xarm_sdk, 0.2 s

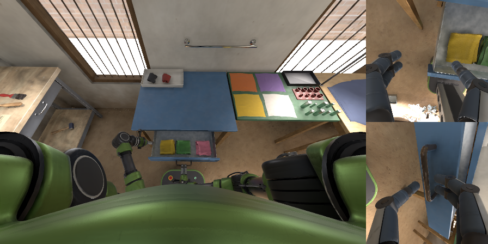R 205 -7 693, 82 -1 -57, 57 -1 82, 26, tips 0 -22 145, 12 21 146, -12 21 146. L 354 280 843, 21 6 -98, 3 -100 -6, 93, tips 0 56 146, 12 -54 146, -12 -54 147. Base. Head 0 63. Camera 94 0 1705, 45 0 -89, 0 -100 0
right.set_servo_cartesian([205.4, -6.5, 693.3, 125.1, -0.1, 89.4])
right.set_gripper_position(177)
right.move_thumb(0.0, -22.3, 145.4)
right.move_index(11.5, 21.2, 146.2)
right.move_middle(-11.5, 21.1, 146.3)
left.set_servo_cartesian([354.0, 280.4, 842.9, -176.7, -12.0, 1.2])
left.set_gripper_position(626)
left.move_thumb(0.0, 55.7, 145.6)
left.move_index(11.5, -54.0, 146.5)
left.move_middle(-11.5, -54.3, 146.9)
base.move(0.0, 0.0, 0.0)
head.move(0.0, 63.1)

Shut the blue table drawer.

right.set_servo_cartesian([209.8, -6.3, 690.1, 125.1, -0.1, 89.4])
right.set_gripper_position(128)
right.move_thumb(0.0, -16.3, 143.4)
right.move_index(11.5, 17.2, 145.2)
right.move_middle(-11.5, 17.1, 145.3)
left.set_servo_cartesian([353.9, 280.3, 842.9, -176.7, -12.0, 1.2])
left.set_gripper_position(628)
left.move_thumb(0.0, 56.5, 145.9)
left.move_index(11.5, -54.5, 146.5)
left.move_middle(-11.5, -54.2, 147.2)
head.move(0.1, 63.0)
